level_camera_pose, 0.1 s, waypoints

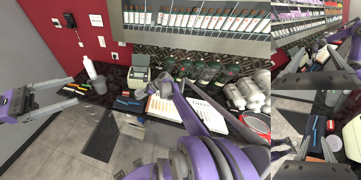R 24 531 426, -63 77 9, 17 2 99, 38. L -194 205 188, 87 7 49, 48 12 -87, 80. Camera 1573, 0 74 68, 100 0 0
R506633357437577509517502599038 L452551297587507549548512413080

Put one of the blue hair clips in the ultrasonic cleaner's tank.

R501638356438578508514500599038
